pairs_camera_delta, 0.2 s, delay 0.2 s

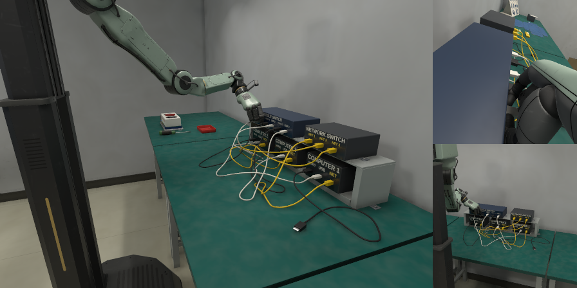R 209 -101 1183, 35 90 27, 14 23 -96, 2, tips 17 42 127, 24 73 132, 8 54 76, -14 52 68. Base. Camera 1211, -2 -95 -30

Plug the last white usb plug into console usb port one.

position x=+0 y=+0 z=+0 rotation rx=+0.0 ry=-0.3 rz=+0.0 grip=+6 thumb thumb_x=+0 thumb_y=-5 thumb_z=+0 index index_x=+0 index_y=+4 index_z=-1 middle middle_x=+0 middle_y=+0 middle_z=+0 ring ring_x=+0 ring_y=+0 ring_z=+0 | base forward=+0 left=+0 turn_left=+0.0
